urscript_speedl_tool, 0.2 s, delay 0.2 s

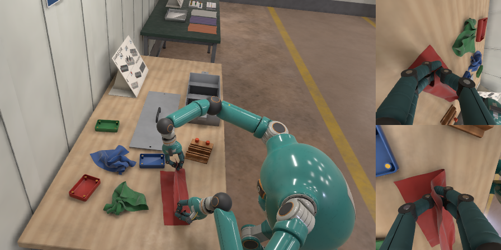R 36 1016 1077, 29 96 -2, 95 -29 -7, 0, tips 0 -6 145, 12 -1 145, -12 1 147. L 49 1009 806, -59 72 36, -57 -69 44, 0, tips 0 1 145, 12 -2 146, -12 -5 147. Base. Camera 1087, 5 58 81, 100 -8 0

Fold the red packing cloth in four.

speedl(in_tool([0.000, 0.000, 0.000, 0.00, 0.00, 0.00]), a=5) # right
rq_move(255) # right
set_thumb([0.000, 0.000, 0.000]) # right
set_index([0.000, 0.000, 0.000]) # right
set_middle([0.000, 0.000, 0.000]) # right
speedl(in_tool([0.001, 0.000, 0.002, 0.00, 0.00, 0.00]), a=5) # left
rq_move(255) # left
set_thumb([0.000, 0.000, 0.000]) # left
set_index([0.000, 0.000, 0.000]) # left
set_middle([0.000, 0.000, 0.000]) # left
set_base([0.000, 0.000, 0.00])
